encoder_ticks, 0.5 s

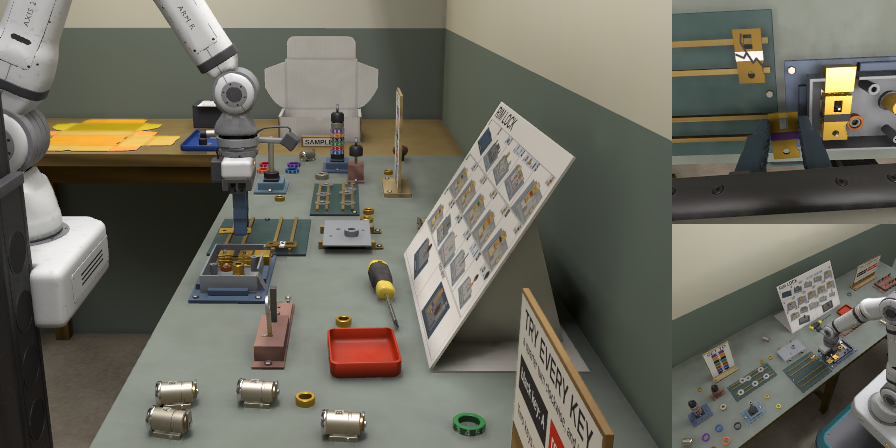R joints 89 17 133 1 30 0, 69 -372 59, 1 0 -100, -100 -1 -1, 27. Torso joints 438. Base. Camera -1219 -508 452, 96 -2 -29, -2 -100 0
3059,2236,3560,2055,2394,2045,27,438,0,0,2048

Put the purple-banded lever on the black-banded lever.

3157,2253,3543,2052,2396,1977,0,438,0,0,2048
